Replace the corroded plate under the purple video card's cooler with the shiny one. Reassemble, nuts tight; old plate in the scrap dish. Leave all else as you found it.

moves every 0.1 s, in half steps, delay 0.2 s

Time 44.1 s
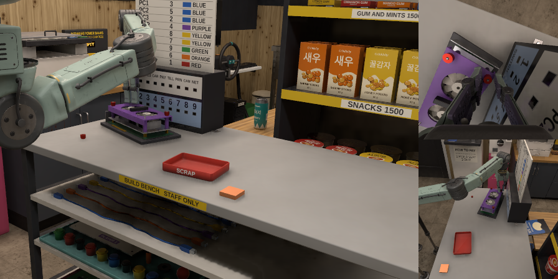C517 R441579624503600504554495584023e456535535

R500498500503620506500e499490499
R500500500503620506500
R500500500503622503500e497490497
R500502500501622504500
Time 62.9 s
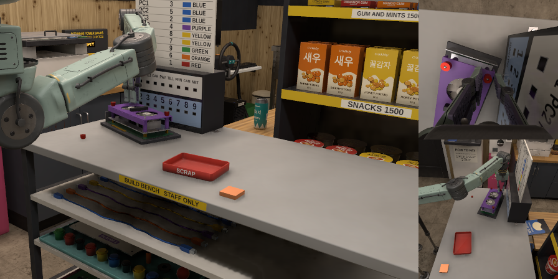C517 R441579624503600503571495570022e456534535

R501500499503622506500e500492497
R499500499503624506500
R500500500503620503500e497488497
R499500499503622503500
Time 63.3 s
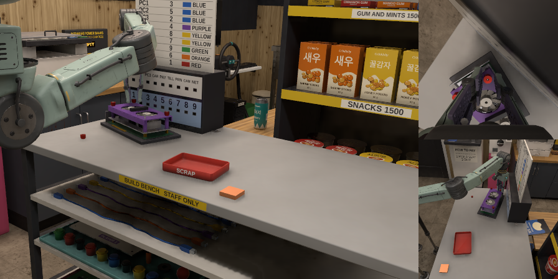C517 R441579624502600504599498488022e456533534

R499498499504622504500
R500500500503622506500e499492496
R500500500503620506500
R499500501504624504500e496488498
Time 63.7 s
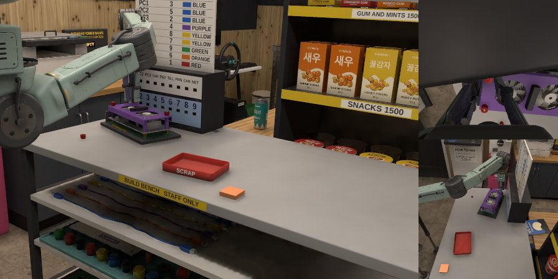C517 R441579624503600504553502415022e456531534

R500500500504622504500
R500500500503622506500e496488498
R500500500503622506500
R497500500503624506500
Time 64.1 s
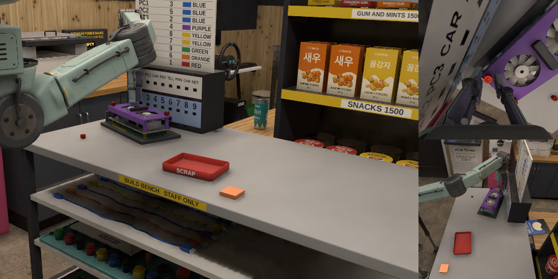C517 R441579624502600504456504410022e455529533

R499500499503614503486e496488498
R500500500501574501500
R499498501501528501500
hold
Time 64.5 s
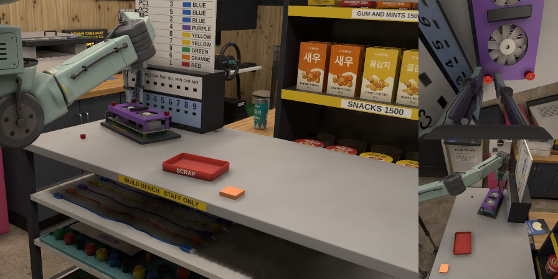C517 R441579624503600504410504456015e454527533

R500500500500500500500
hold
hold
R500500500499450499500
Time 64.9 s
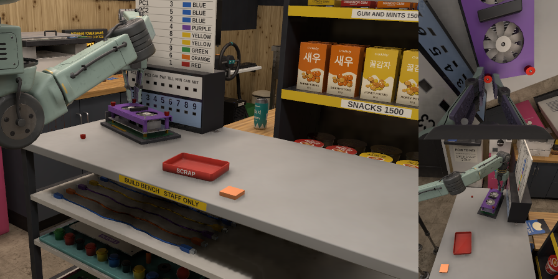C517 R441579624503600503410504457014e454527533

R500500500497400497500e503508500
R500500500499380496500
R500500500497380494500e504508499
R501500501497378494500
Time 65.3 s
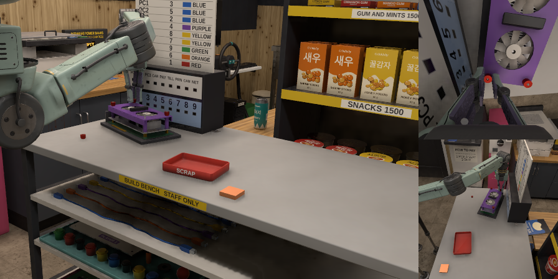C517 R441579624502600504458504409013e455528533

R501500501497376494500e501508501
R501500501499380496500
R501500501499378496500e504508502
R501500501496380496500
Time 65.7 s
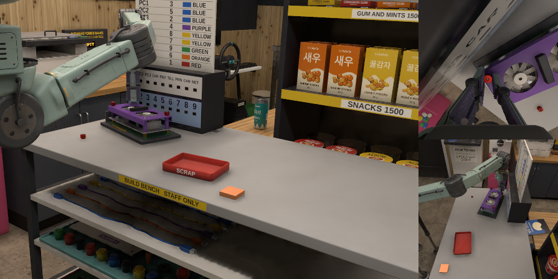C517 R441579624502600504544502410013e455531534

R501500501497376494500e500506503
R500500503497378494500
R500500503497378494500e500508503
R500500503497378494500
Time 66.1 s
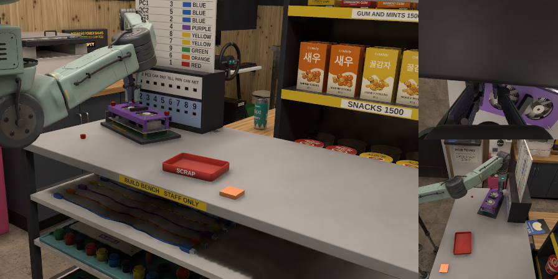C517 R441579624503600503598498480013e456532534

R500500503499380496500e501504501
R499500501497378497500
R499500501497378494500e500504503
R499500501497378494500
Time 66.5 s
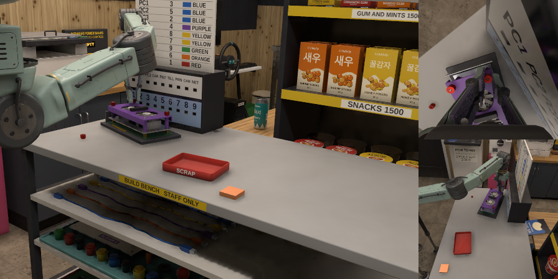C517 R441579624502600503577496564013e456534535

R499500501499378496500e501504501
R499500501497378497500
R499500501497378494500e499502501
R499498501497378494500
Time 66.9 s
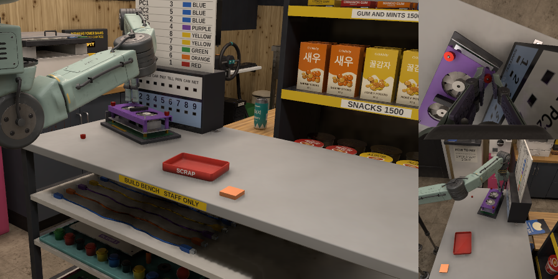C517 R441579624502600503509496600013e456536535

R500498500499378496500e503502500
R500498500497378497500
R500498500497378497500e500502500
R499498499497378494500
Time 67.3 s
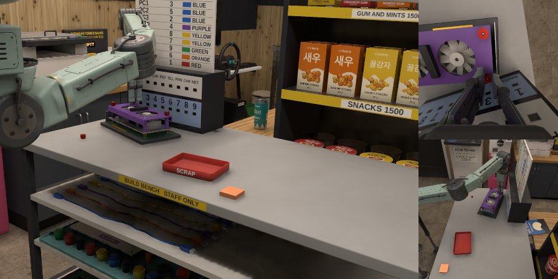C517 R441578624502600504428499569013e456536535

R500498500499386496500
R500500500497426497500e499502501
R500500500499472499500
hold
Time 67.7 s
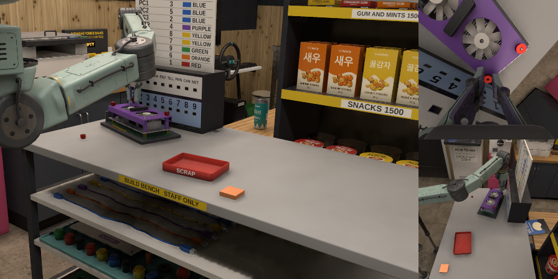C517 R441578624502600503400502501013e456537536

hold
R500486500497500503500
R500474500496508504500
R500470500496548504500
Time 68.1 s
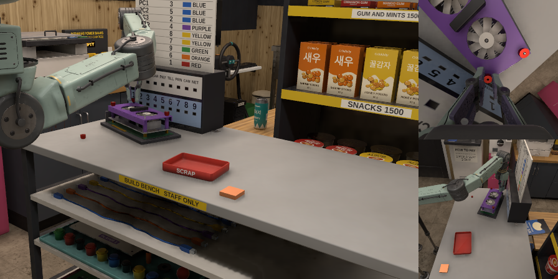C517 R441576624501600502400501499013e455536536

R496474496497588503500e487482504
R471486469499598501500e518476481
R444494440499594501500e544474456
R428498423499594501500e547476453
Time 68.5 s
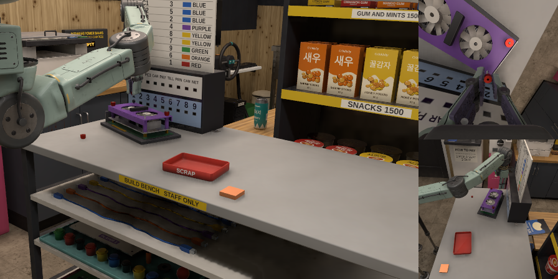C517 R438572622500600500412500548013e454533535

R424500418499598501500e538478459
R424504418499600501500e530476461
R428510423497600503500e521476467
R441534437497602503500e515484475
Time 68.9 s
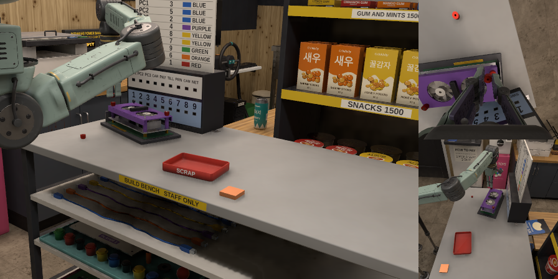C517 R421572603501600501474499597013e463527526

R460560458499602501500e516508488
R477588478500602503500e516524496
R490604493500600503500e513528502
R499582499499566501500
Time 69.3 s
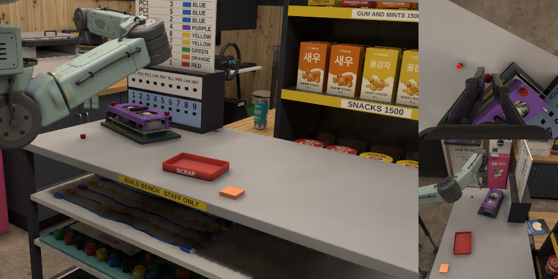C517 R413584595501600500539499592013e466527522

R500550500500528500500
R500520500
R500510500501502501515
R500504500
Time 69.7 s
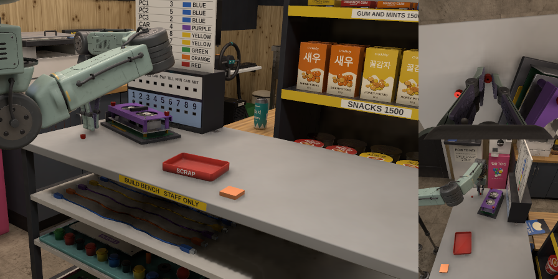C517 R413596595500600500564500577013e467531523

R500502500500500500500
hold
hold
hold
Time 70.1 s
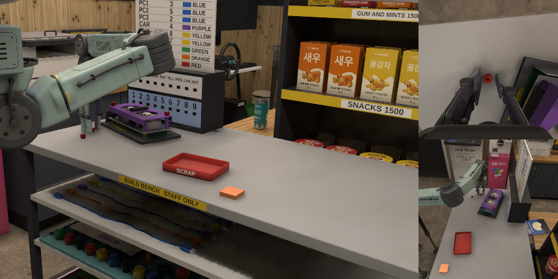C517 R413597595500600500565500576028e468532523

R500474500500548500500
R500446500500598500500e496480496
R500432500500618500503e496488498
R500434500500620500500e493484498
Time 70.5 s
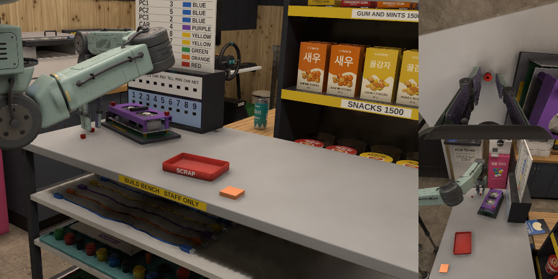C517 R413589595500600500591500540028e467529523

R503438503500620500500e493486501
R505442506499620501500e490482501
R509452513499622501500e486476502
R515462522500620500500e486488508
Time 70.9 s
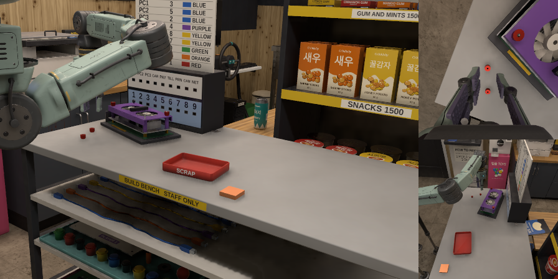C517 R414577596500600500589500455031e466526522

R522472529500620500500
R528484536499618501500
R534490545500620500500
R538496549500620500500e481506523
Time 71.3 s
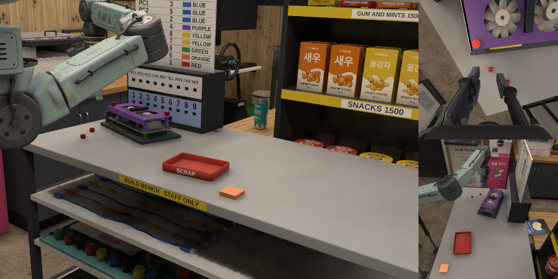C517 R418572602500600500533500406031e463523524

R535506546500620500500e482510522
R531514539500612500500e484504518
R516510523501570499500
R505502509501526499500
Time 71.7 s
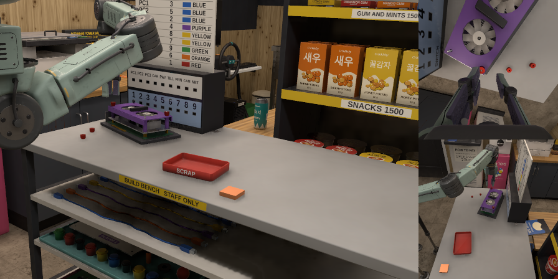C517 R426573612499600499444499417031e459524528

hold
R500500500
hold
hold
R500516500500526500500
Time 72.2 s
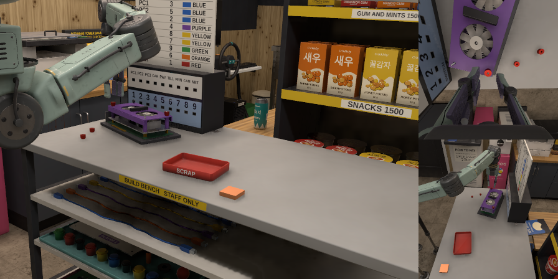C517 R426573612500600500440500420031e458524529

R500530500500546500500
R500534500500536500500
R499526499500514500477
R500516500
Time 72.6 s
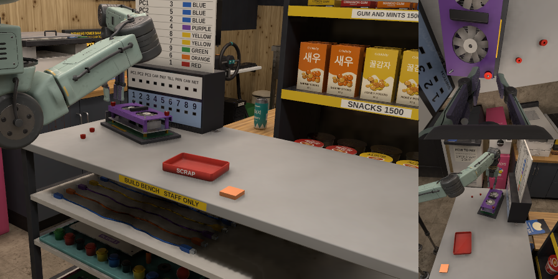C517 R426578612500600500424500435031e459526529

R500508500
hold
hold
R500500500
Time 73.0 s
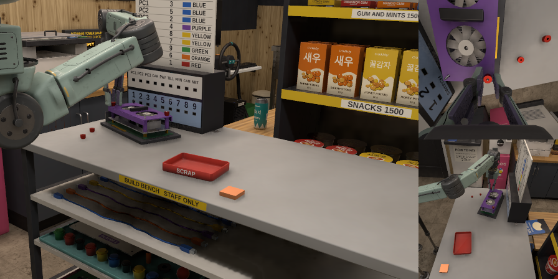C517 R426580612500600500423500436014e460527529

hold
hold
hold
R500500500500450500500e500502500
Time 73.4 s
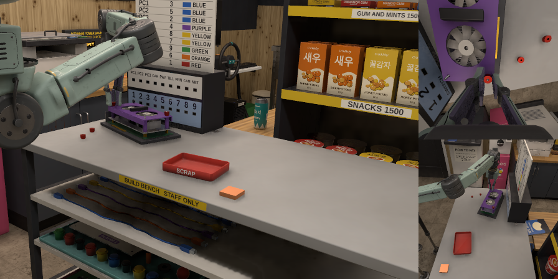C517 R426580612500600500423500436014e460527529

R500500500500400500500
R500500500500380500500e506516503
R500500500500378500500
R501500501500378500500e504516502
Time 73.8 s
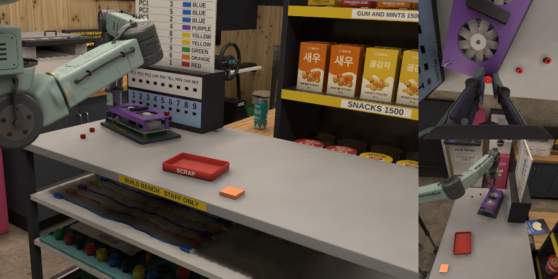C517 R426580612500600500482500402014e460529529

R501500501500380500500
R501500501500378500500e503516503
R501500501500378500500
R501500501500378500500e503514503
